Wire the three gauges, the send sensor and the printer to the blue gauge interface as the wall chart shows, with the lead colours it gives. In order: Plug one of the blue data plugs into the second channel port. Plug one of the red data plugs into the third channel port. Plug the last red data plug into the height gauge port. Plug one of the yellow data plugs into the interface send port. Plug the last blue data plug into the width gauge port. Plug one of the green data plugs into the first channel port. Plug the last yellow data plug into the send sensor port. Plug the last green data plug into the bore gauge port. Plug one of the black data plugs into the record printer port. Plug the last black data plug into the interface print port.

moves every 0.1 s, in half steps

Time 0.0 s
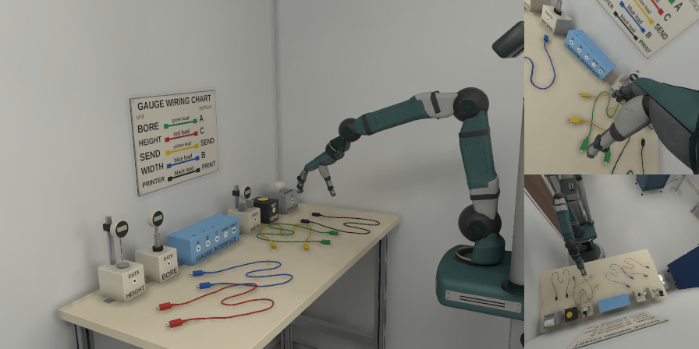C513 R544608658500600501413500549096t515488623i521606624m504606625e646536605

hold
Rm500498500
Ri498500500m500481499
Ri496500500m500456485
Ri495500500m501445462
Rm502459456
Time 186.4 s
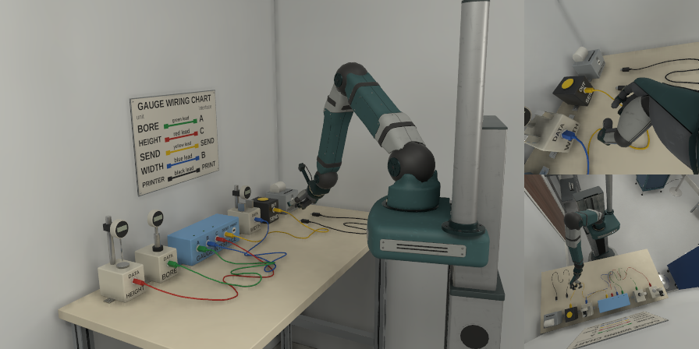C513 R528633702424558529552530580015t517526606i518568608m506543574e568517627

R572500590516506487500
R573502588516504487500
R571510588516504487500
R570522585514504487500
R565536580514504487500
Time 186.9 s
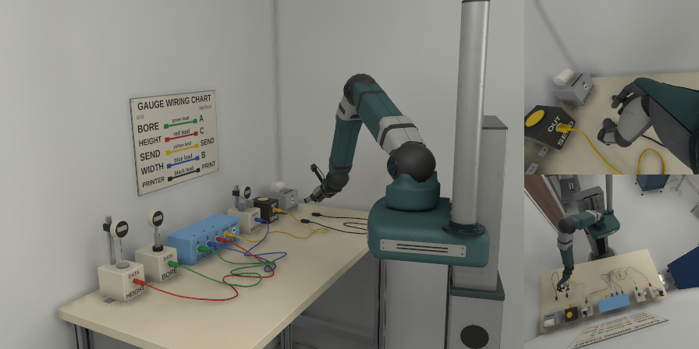C513 R545636725432562539558513581015t517526606i518568608m506543574e577526636

R557548570511502488500
R548552555509502490500
R538548545508502492500
R529538532506502493500
R519526521
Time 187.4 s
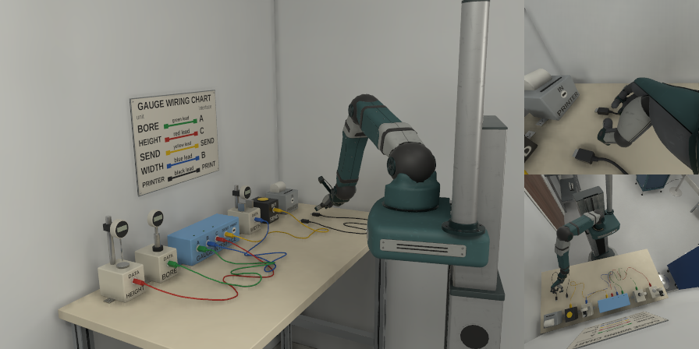C513 R556648739438564545559501580015t517526606i518568608m506543574e581542644

R512512511502500499500
R505504503
hold
R502500499500500500500
hold
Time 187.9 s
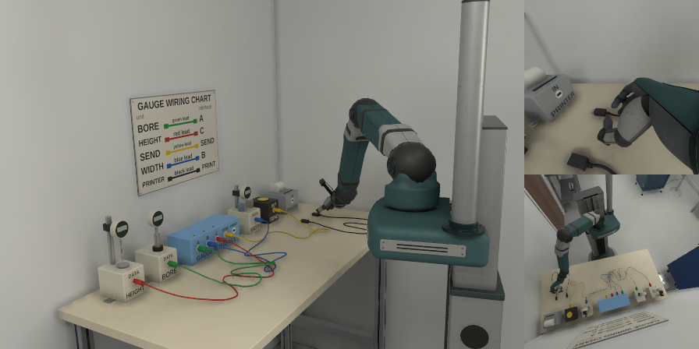C513 R558649740438564546560500580015t517526606i518568608m506543574e582544645

R500500500
hold
hold
R498504510
R493508521
R491512529
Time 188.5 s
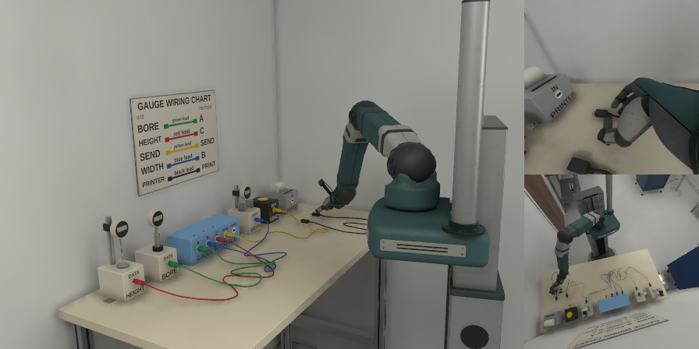C513 R557650743438564545559500580015t517526606i518568608m506543574e582546646

R490512533
R489514534
R490516533500500500500
R494524525
R496528516
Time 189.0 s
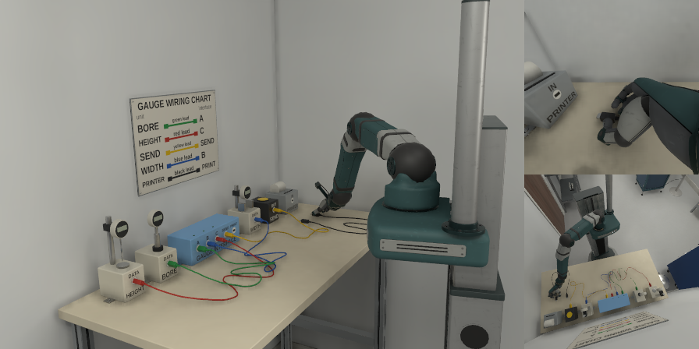C513 R554655751438564545559501581015t517526606i518568608m506543574e581555648

R500526508
R501522502
hold
hold
Rt500505500i500495500
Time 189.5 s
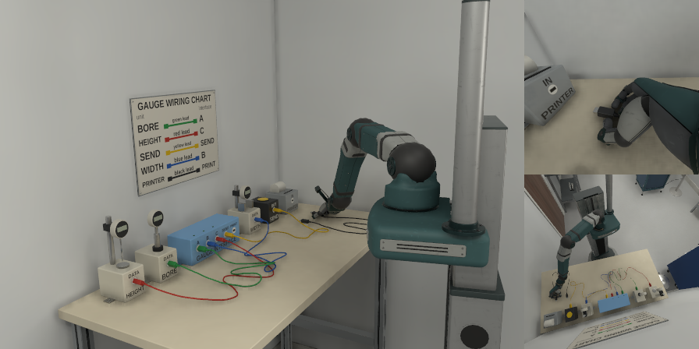C513 R554659752438564545559500581014t517526606i518568608m506543574e581560648

hold
Ri500495500
R498502500500500500500i501495500
Rt500501500i501495500
Rt500502500i501495500
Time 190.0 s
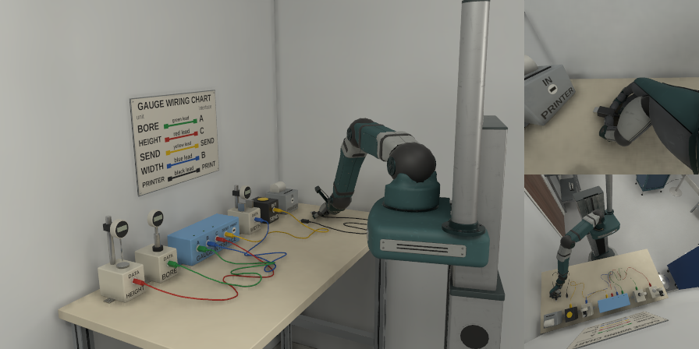C513 R554659752438564545559500581006t517531606i518560608m506543574e581560648

Rt500503500i500500499
Rt501507497i501492496m500500499
Rt502515492i503484490m500500497
R500502500t503521487i505478486
Rm500500497
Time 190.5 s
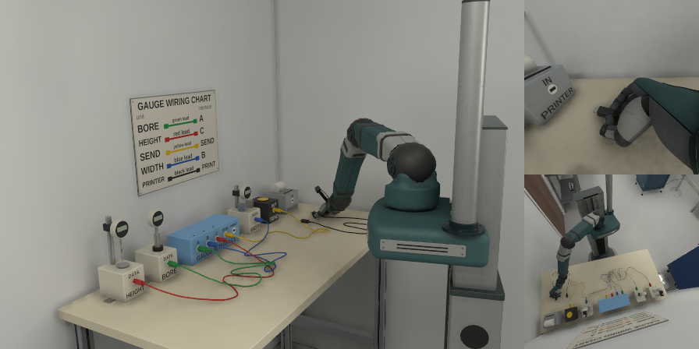C513 R554659752438564545559500581004t518532607i518559608m506543571e581560648

R500492500m500500497
R498480500t502522486i505478485m500500497
R498462500t502521487i505479486m500500497
R500452500t501517490i504483489m500500497
R500452500t501513493i503486492m500500497
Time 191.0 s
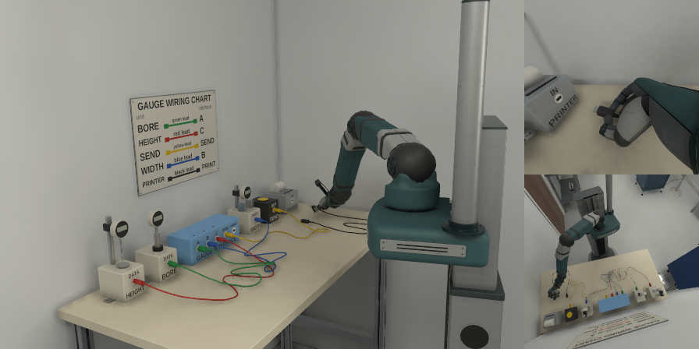C513 R554651752438564545559500581004t519533607i518559609m506544567e581554647

R500458500t500511494i502488494m500500497
R498474500m500500497
Rm500501498
hold
hold
R494490507500498498500
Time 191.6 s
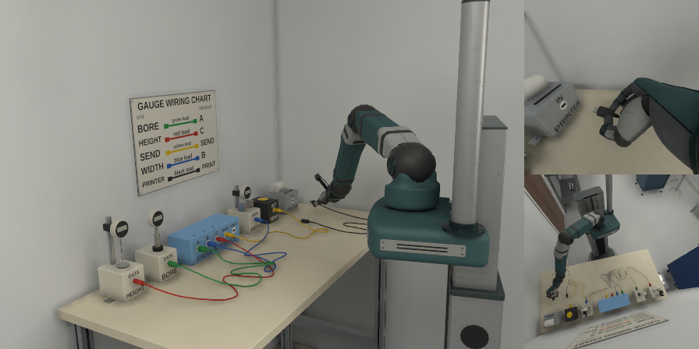C513 R554647752438564545559500581004t518532607i518559609m506544563e581549646

R486480513501496496500
R478470521499494496500
R470468528500494494500
R462486538500490492500
R456510543500490492500
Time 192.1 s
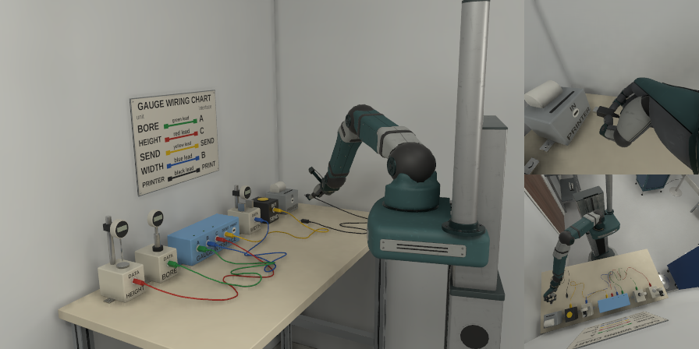C513 R548641758439567542554498584004t518532607i518559609m506545563e579550646

R462528538500492492500t501512493i503488492m500501499
R473534526501494494500t501514492i503486491
R481532518501496496500t501517490i503484489
R488524514500498498500t502518490i502482488
R494512507t501515492i501485491
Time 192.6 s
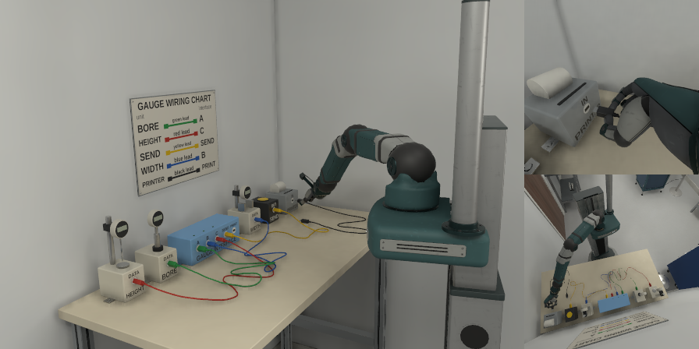C513 R541649765440570538549495587005t518533607i519559609m506545562e576565648

Rt501511494i501489493
hold
hold
hold
R495502505499502504500
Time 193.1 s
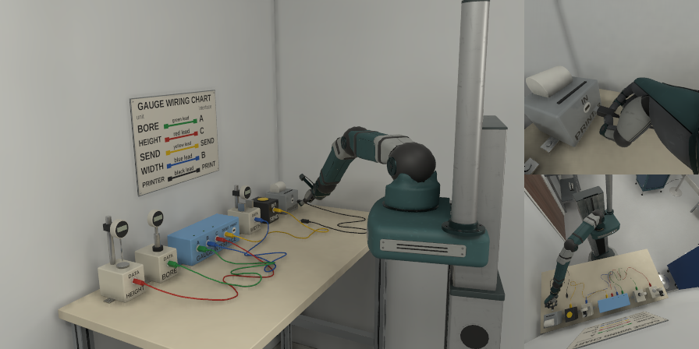C513 R540649765440570538549495587005t518532607i518559609m506545562e576566648

R490504508496504507500
R487504509496504507500
R490502508497504505500
R492502506499502504500
R495500505
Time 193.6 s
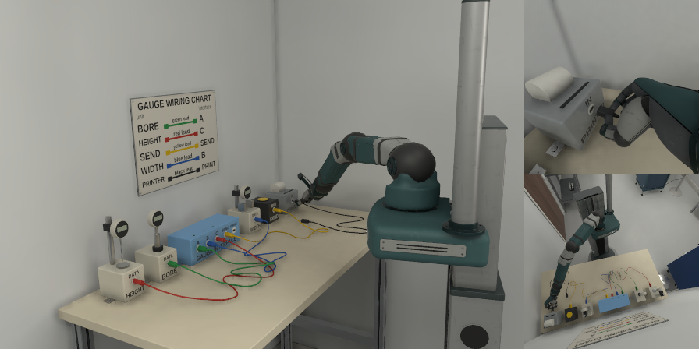C513 R538650767437568538552500586005t518532607i518559609m506545562e575571647

R495500503
R495500503
R493498504
Rt501512494i503487493
Rt502514492i503485491
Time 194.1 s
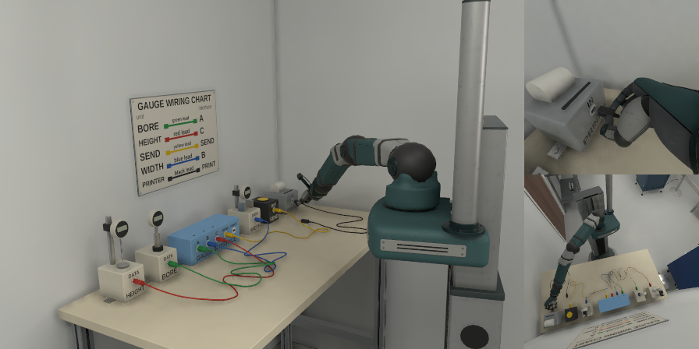C513 R537650767437568538552501586005t518533607i519559609m506545562e575573647

R495498503t502516491i503483489
Rt503518490i501481487
Rt504520489i503480486
Rt505522487i504478484
hold
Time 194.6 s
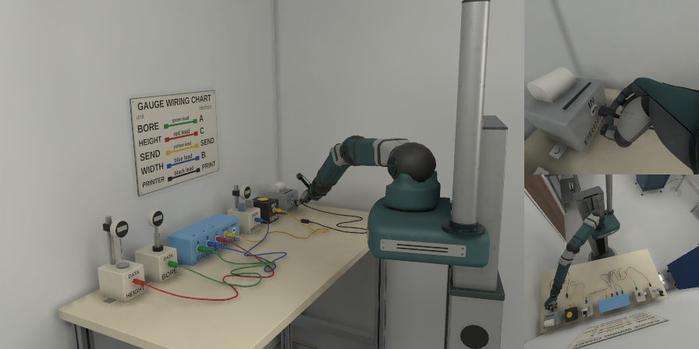C513 R537650768437567538552500586005t518533607i518559609m506545562e575573647

hold
hold
hold
R505498497
R512498493
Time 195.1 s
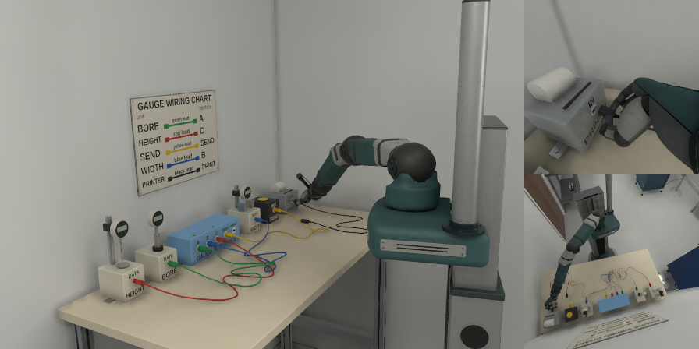C513 R537650767437567538552500586005t519533607i518559609m506545562e575572647

R512500493t503521487i505480485
Rt501517490i504483489m500500499
Rt501513493i503487492
Rt500510495i502489494
hold
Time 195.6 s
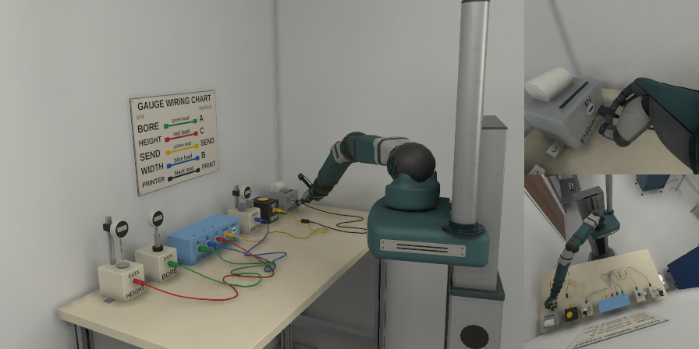C513 R538650766437568538552500585004t519533607i518558609m506545561e575570648

Rm500500501
hold
hold
R498498500500494492500
R496494501502488484500
R494492500504488483500
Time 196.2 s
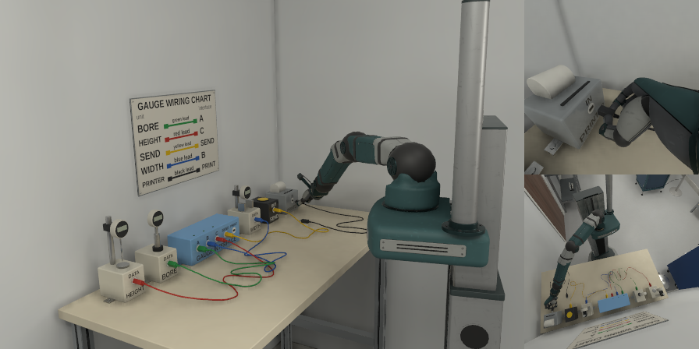C513 R538650766440571536549497587005t519532607i518558609m506545562e575570648

R494494500504488484500
R496496501
R495498503
R495500503
R493500502
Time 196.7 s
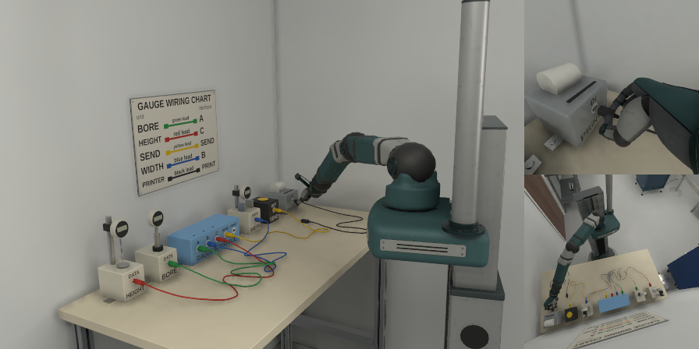C513 R537649767443574534544492590005t519532607i518558609m506545562e575571647

R493500504
R495498505500498498500t501512494i503488493
R495498503t501514492i503486491
Rt501516491i503484489
Rt502518490i502481487
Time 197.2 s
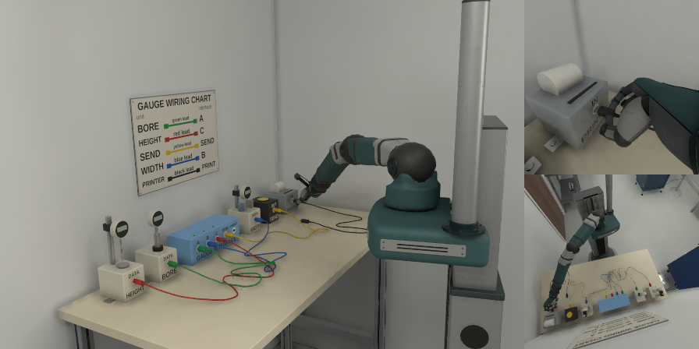C513 R536649768443575534543492590005t518533607i519559609m506545562e574572647

Rt503520488i503480485
Rt503522486i505478484
hold
hold
hold
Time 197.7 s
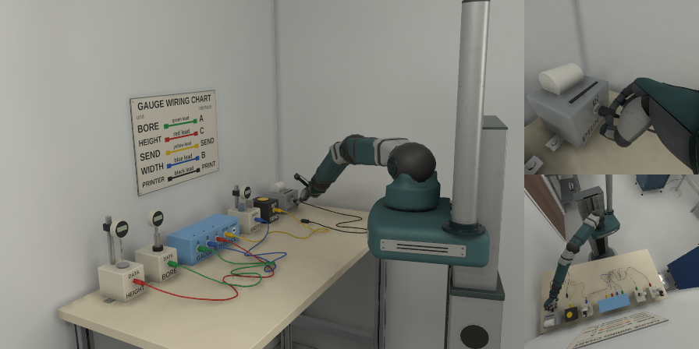C513 R536649767443575534543492590004t518533607i518559609m506545562e574572647

hold
hold
hold
R494498500
R492496500
R487494503
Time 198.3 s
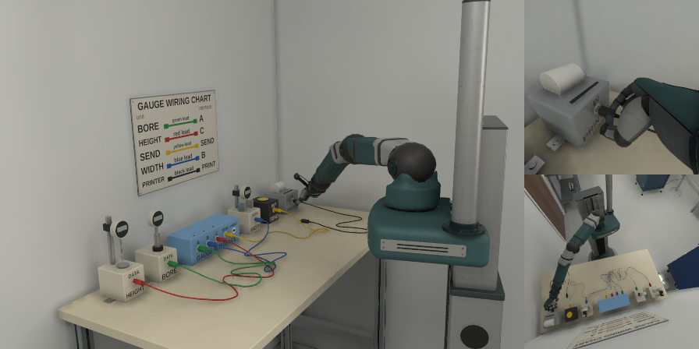C513 R536649767443575534543492590004t518533607i518559609m506545562e574572647

R484496506500498500500
R483496510
R481494512
R482496508
R482496508502498500500
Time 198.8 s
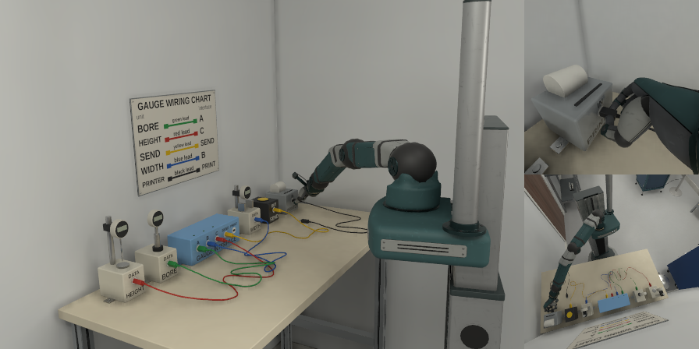C513 R534648768443575533542492590005t517533607i518559609m506545562e574576647

hold
hold
R490498506
R492498506
hold
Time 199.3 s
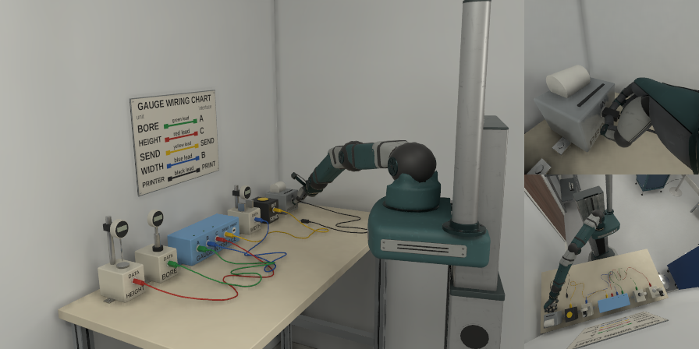C513 R533648769442575533542492590005t517533607i518559609m506545562e573577647

hold
R493498502
R496498501500500500500
R498500500
R499500498
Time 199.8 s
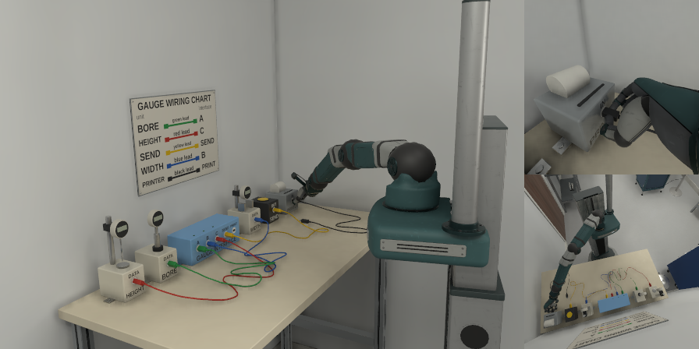C513 R533648769442574534542492590005t518533607i518559609m506545562e573576647

R499500498
R501500496
hold
hold
R498500500
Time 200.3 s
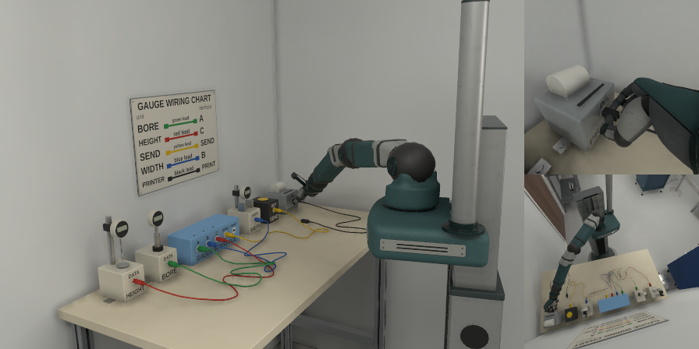C513 R533648769442575534542492590005t518533607i518559609m506545562e573575647

R496500501t502517490i504482489
Rt500506497i501493497
R496498501t500499500i500501500
Rt500497500i499503500
Rt500495500i499506500
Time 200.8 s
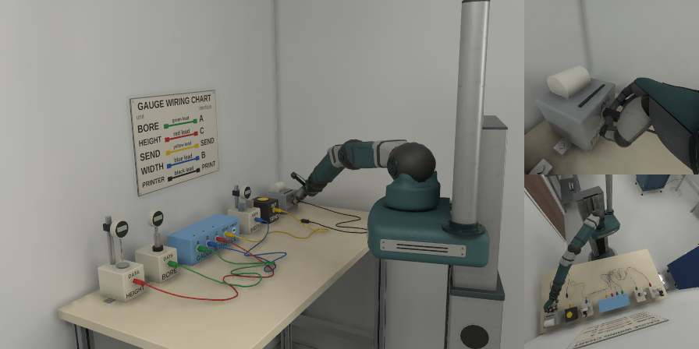C513 R533648769442575533542492590008t518531607i518561609m506545562e573576647

Rt500493501i499508499m500499505
Rt500497500i500505499m500499506
Rt500500499i500502499m500500506
R502500499i500499500m500500506
R507492496i500499500m500499505
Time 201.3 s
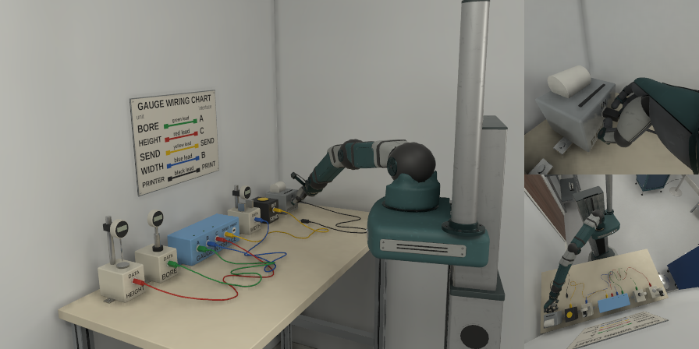C513 R533648769442575533542492590013t518527606i517567608m506544571e573576647

R515480491500502500500m500499505
R529466484500504500500
R539460475500504500500
R547458468500506500500
R551460467498506500500
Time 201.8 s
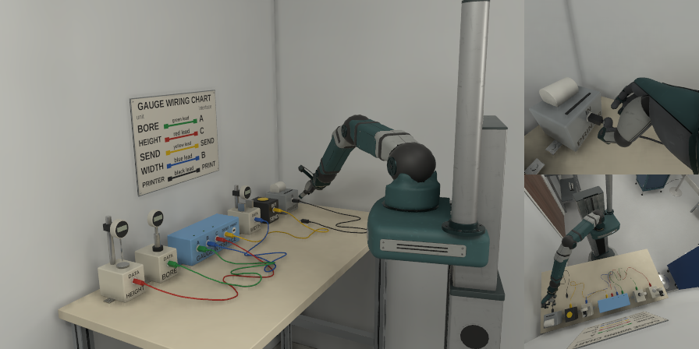C513 R542639763443574536546492589012t518528606i517566608m506544574e576557647

R547466470498506500500
R537474476
R520486486
hold
R500500500500500500500
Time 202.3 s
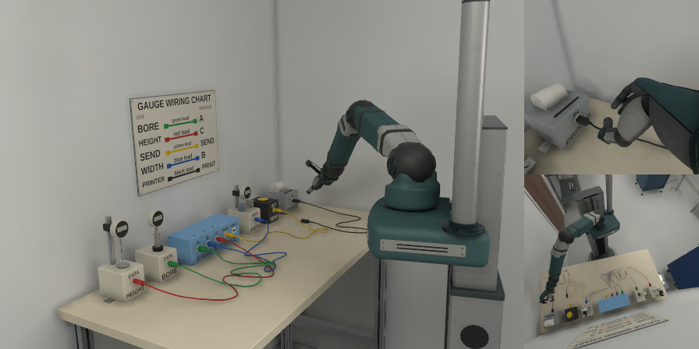C513 R549634759445575537548492588012t518528606i517566608m506544574e579545645

R500500500
hold
R502498499
R512498495500502502500
R523498489500504502500
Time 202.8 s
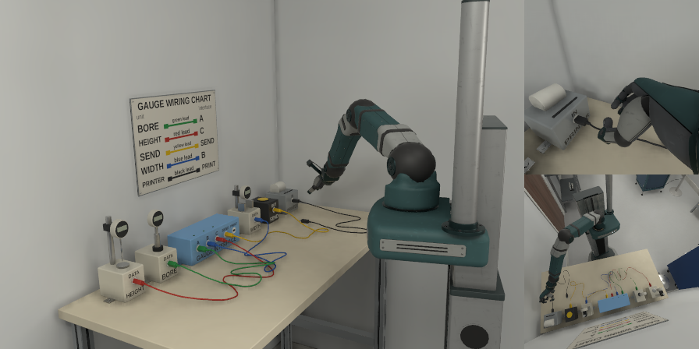C513 R550634758445574538549492587012t518528606i517566608m506544574e580545645

R540496481499508504500
R551492476500510506500
R567490469500514506500
R579490464500516508500
R586490460500518508500
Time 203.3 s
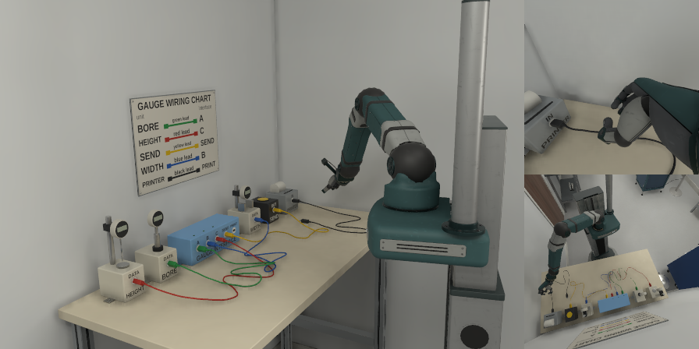C513 R567632751445571544559495581012t518528606i517566608m506544574e586536643

R591490459500518508500
R593490457502520509500
R591490457501520511500
R591490459501520511500
R588490460502520509500
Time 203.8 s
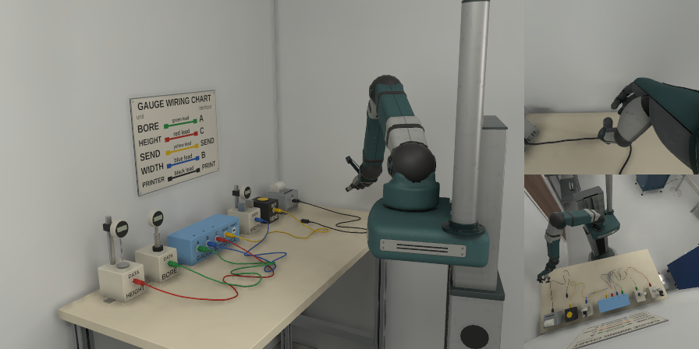C513 R590629740448565555573499569012t518528606i517566608m506544574e596527639

R579492464500518506500
R567492469500516506500
R556494475501512504500
R542496481501510504500
R523498489
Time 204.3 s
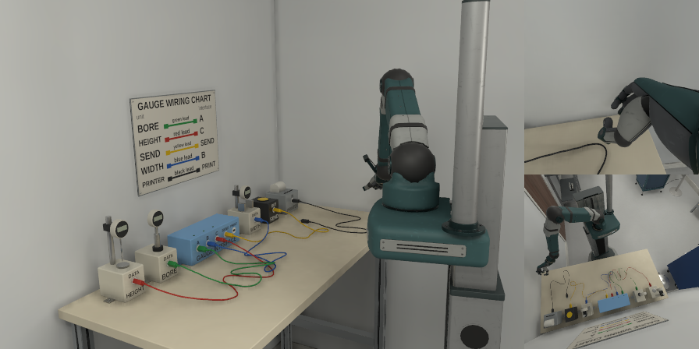C513 R605627734452562562580503559012t518528606i517566608m506544574e603522636

hold
R502500500
hold
hold
hold
B499500502
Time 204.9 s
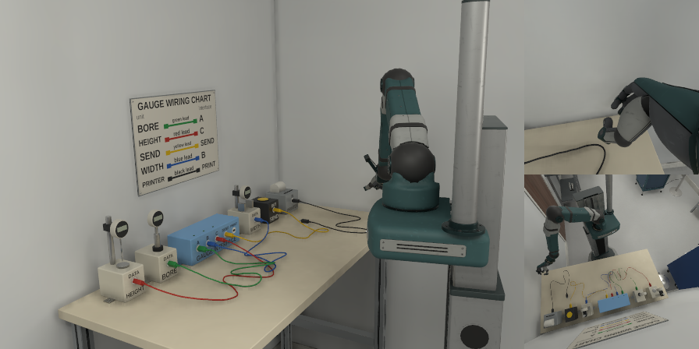C513 R606627734452562562580503559012t518528606i517566608m506544574e603522635

B496500508
B491500517
B487500527
R500498498 B482499536
B478499546
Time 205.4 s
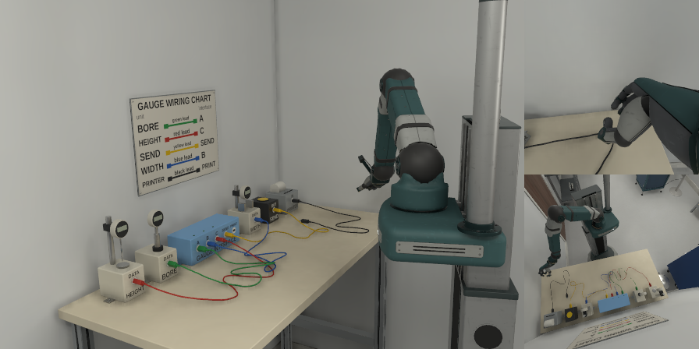C513 R596627731447562557575503566012t518528606i517566608m506544574e602522633

R498500500 B474499552
B470498559
B467498566
B464498572
B462497575
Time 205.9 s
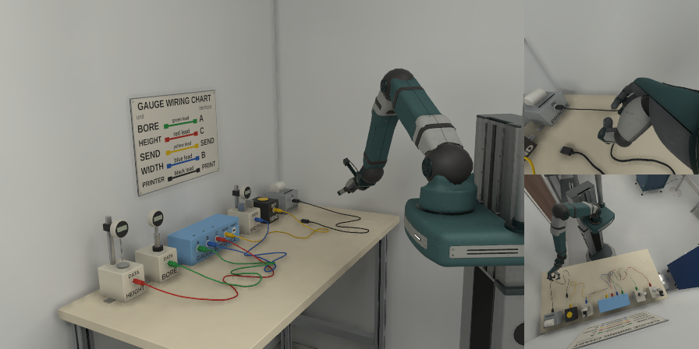C513 R573627720435562543557503582012t518528606i517566608m506544574e602522627

R498500500 B460497580
B459497582
B458497583
B458496585
B458496585
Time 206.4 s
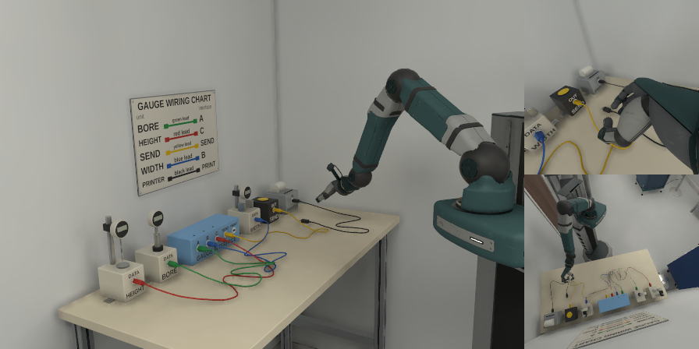C513 R547627697425562521529503596012t518528606i517566608m506544574e603522618

B459497581
B460497577
R500500500 B462497576
B464497572
B467497565
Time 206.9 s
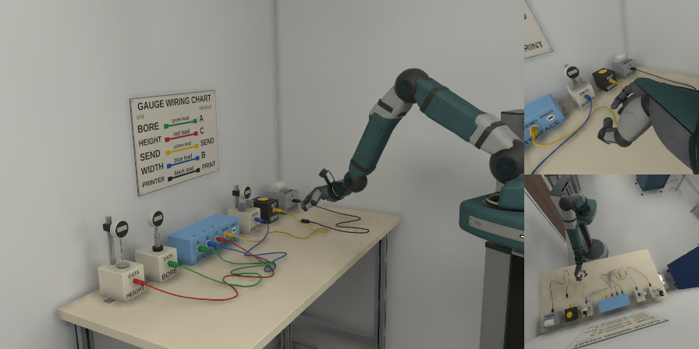C513 R531627671422562500502503600012t518528606i517566608m506544574e607522610

B470498559
R500500500 B474498551
B478498543
R500500500 B483499535
B487499526
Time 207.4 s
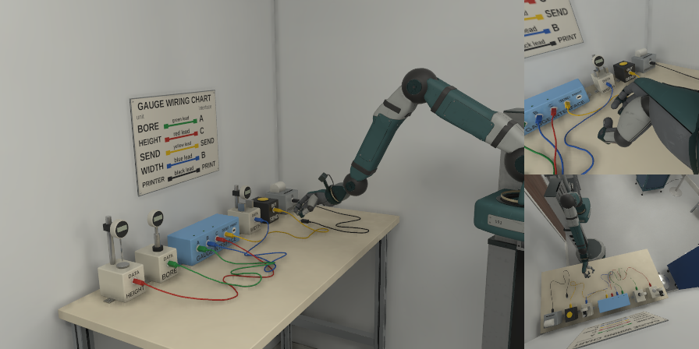C513 R526627655423562487486503599012t518528606i517566608m506544574e611522606

R500500502 B491499518
B496499510
R500500502
hold
hold
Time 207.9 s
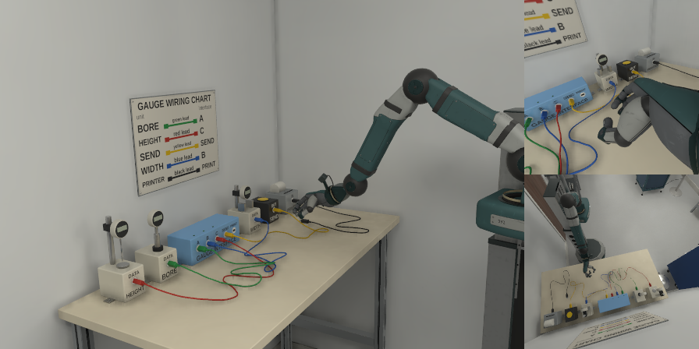C513 R525627653423562486484503599012t518528606i517566608m506544574e612522606

hold
hold
R505504512500502500500t499496500i499503499 B500500500
R512508526500504500500
R519512542500508500500i500503500
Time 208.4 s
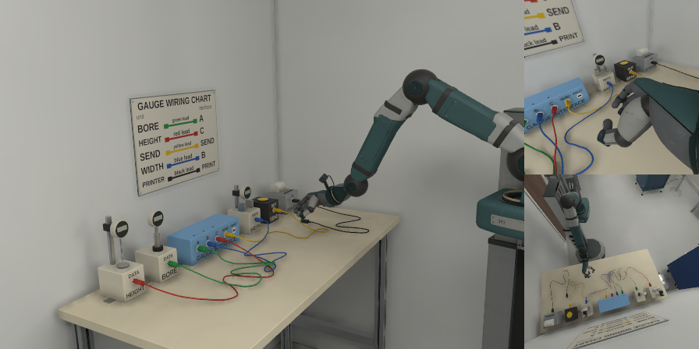C513 R527628656423562487486503599017t517524606i517569607m506544574e612523607

R524516553500510500500
R531518567501512502500
R537518581501514502500
R543514591502516500500
R544510595502516500500
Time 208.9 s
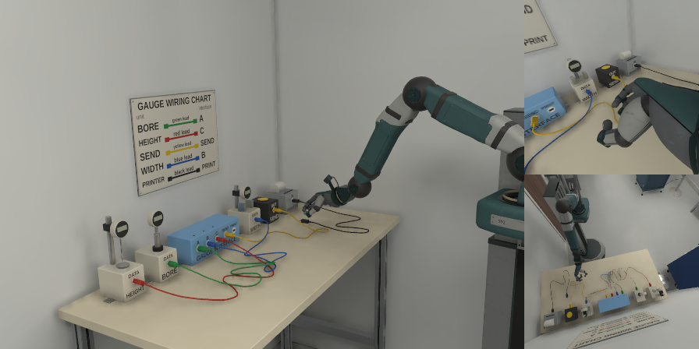C513 R535632676421562497498502600018t517524606i517570608m506544574e614528615

R546508596502516500500
R546504598501516502500
R546504598501516502500
R546504596500516500500
R546514596500516500500
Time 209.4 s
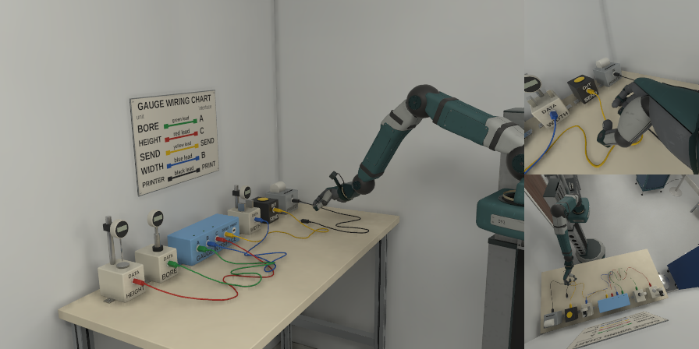C513 R546634701421561509512501599018t517524606i517570608m506544574e620534625

R545524594502514500500
R541540584502512500500
R537550573502512500500
R531550559501510502500
R525544547502508500500
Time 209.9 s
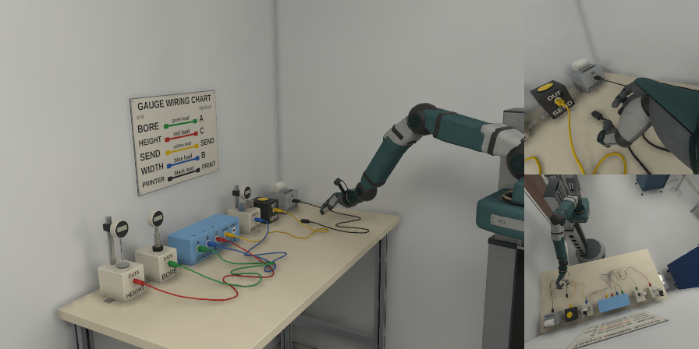C513 R554645720422560517522501598018t517524606i517570608m506544574e624548634

R518532533
R515522524502504500500
R509512515
R505504505
hold
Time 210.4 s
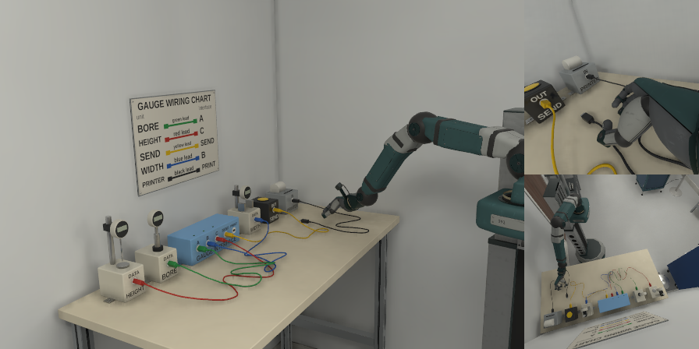C513 R557649725422560519524500597018t517524606i517570608m506544574e625555636

hold
hold
R493512504
R485524509
R481534512500498500500
